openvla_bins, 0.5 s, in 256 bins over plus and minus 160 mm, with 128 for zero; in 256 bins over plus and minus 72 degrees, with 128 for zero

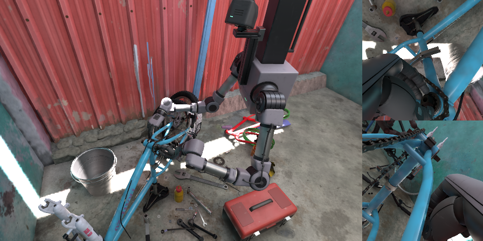R -174 97 1277, -27 91 31, -37 20 -91, 0, tips 14 39 123, 21 48 125, 5 49 124, -11 41 60, -27 38 55. L -108 151 1060, -90 -29 33, -6 -67 -74, 21, tips 15 -29 125, 22 -65 125, 5 -65 125, -11 -40 66, -27 -37 60. Base. Camera 1335, 1 -77 -64

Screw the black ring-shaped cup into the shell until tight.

128 128 128 128 128 128 1 128 128 128 128 128 128 128 128 128 128 128 128 128 128 128 129 128 128 164 140 115 56 128 128 128 128 128 128 128 128 128 128 128 128 128 128 128 128 128 128
